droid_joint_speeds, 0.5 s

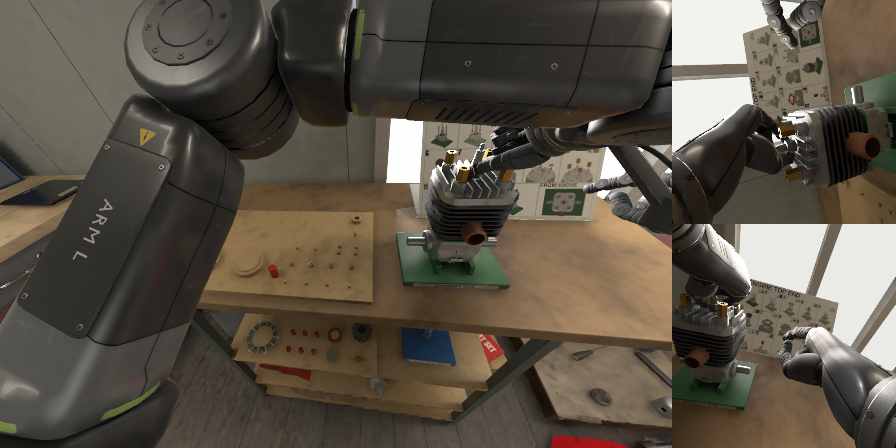R joints -18 117 38 122 -104 24 -110, 528 -194 179, 29 49 -82, 92 9 38, 0, tips 33 78 94, 29 110 121, 5 40 64, -10 38 59, -22 37 55. L joints 139 0 -102 83 72 -89 34, 565 -22 232, 36 65 -67, -88 48 0, 5, tips 15 -33 124, 15 -60 126, 6 -44 66, -10 -41 58, -21 -40 52. Torso joints 169. Base. Head 25 30. Camera 169 35 409, 68 37 -64, 41 -91 -8

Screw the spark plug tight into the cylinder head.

[0.00, 0.00, 0.00, 0.00, 0.00, 0.00, -0.01, 1.00, 0.000, 0.000, 0.000, 0.000, 0.000, 0.000, 0.000, 0.000, 0.000, 0.000, 0.000, 0.000, 0.000, 0.000, 0.000, -0.02, 0.20, 0.07, 0.24, -0.08, 0.23, -0.17, 1.00, 0.000, 0.000, 0.000, 0.000, 0.002, -0.002, 0.000, -0.002, -0.006, -0.002, -0.004, -0.004, 0.000, -0.002, -0.002, 0.000, 0.000, 0.000, 0.000, 0.00, 0.00]
